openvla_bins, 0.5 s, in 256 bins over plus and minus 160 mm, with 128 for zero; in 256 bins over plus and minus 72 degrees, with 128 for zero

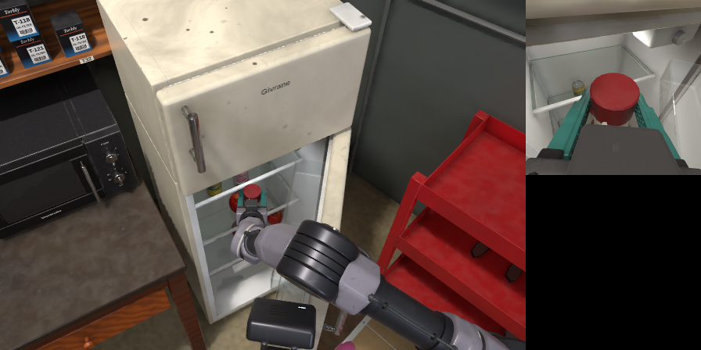R -31 57 1356, -1 -45 89, 100 -1 1, 51. Camera 1306, 0 -62 -78

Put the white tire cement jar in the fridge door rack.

178 110 75 126 149 155 130
